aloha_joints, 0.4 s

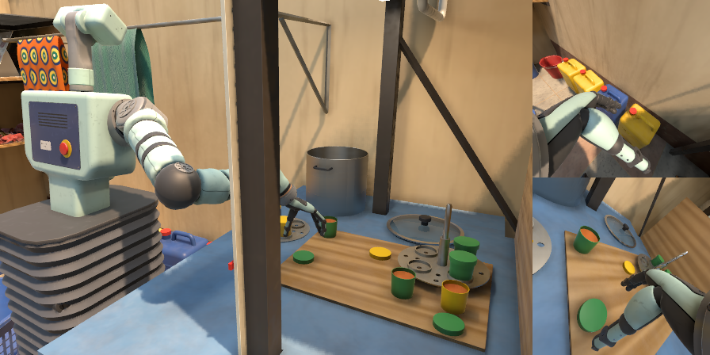R joints -42 57 32 118 56 -72 78, 243 -599 852, 0 0 -100, 62 -78 0, 81, tips 13 -11 103, 18 89 104, 3 90 105. L joints 25 11 -30 132 49 -143 172, 435 80 929, 44 -57 -70, -47 -81 36, 81, tips 13 10 103, 18 -89 104, 3 -90 105. Torso joints 246. Base. Camera -625 -1011 1298, 82 50 -29, 52 -86 -2
[0.438, 0.188, -0.521, 2.302, 0.851, -2.501, 3.002, 1.00, 0.013, 0.010, 0.103, 0.018, -0.089, 0.104, 0.003, -0.090, 0.105, -0.736, 0.998, 0.564, 2.067, 0.980, -1.254, 1.364, 1.00, 0.013, -0.011, 0.103, 0.018, 0.089, 0.104, 0.003, 0.090, 0.105, 0.246, 0.000, 0.000, 0.000]

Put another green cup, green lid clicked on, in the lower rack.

[0.438, 0.188, -0.522, 2.301, 0.850, -2.501, 3.003, 1.00, 0.013, 0.010, 0.103, 0.018, -0.089, 0.104, 0.003, -0.090, 0.105, -0.704, 0.972, 0.510, 2.039, 0.923, -1.225, 1.353, 0.95, 0.013, -0.002, 0.105, 0.017, 0.085, 0.105, 0.003, 0.085, 0.105, 0.246, 0.000, 0.000, 0.000]
